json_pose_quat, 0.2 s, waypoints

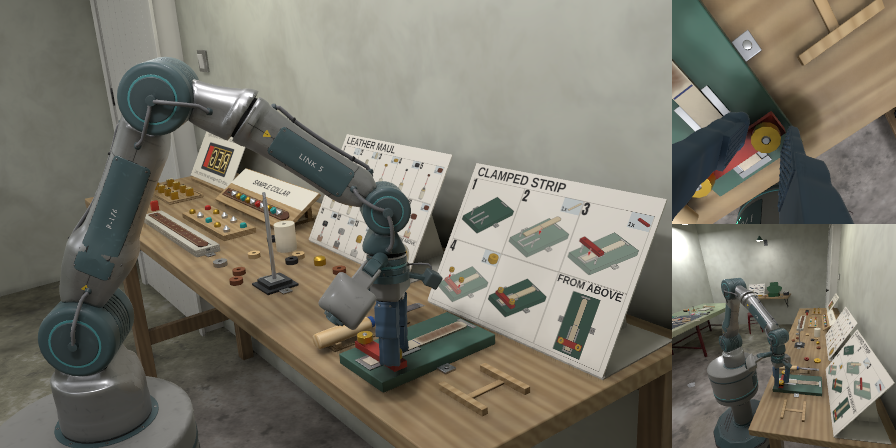R 362 -368 871, -9 -4 -100, -89 -44 10, 36. Camera -395 -1073 1434, 65 69 -30, 71 -70 -9
{"arm": {"position": [0.362, -0.368, 0.871], "rotation": [0.041, 0.848, -0.527, -0.026], "gripper": 0.036}}

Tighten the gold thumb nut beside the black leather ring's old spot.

{"arm": {"position": [0.365, -0.369, 0.871], "rotation": [0.043, 0.893, -0.447, -0.023], "gripper": 0.015}}
